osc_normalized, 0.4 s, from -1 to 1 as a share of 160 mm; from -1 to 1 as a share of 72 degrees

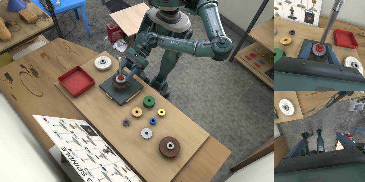R 369 -194 260, 0 0 -100, 0 -100 0, 110. L 550 169 108, 86 -9 -50, -10 -99 0, 50. Base. Camera 975 597 857, -44 -35 -83, -66 75 3

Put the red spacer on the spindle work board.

[0.000, 0.000, 0.000, 0.000, 0.000, 0.000, -1.00, 0.048, -0.012, -0.012, 0.000, 0.000, 0.000, 0.08, 0.000, 0.000, 0.000]
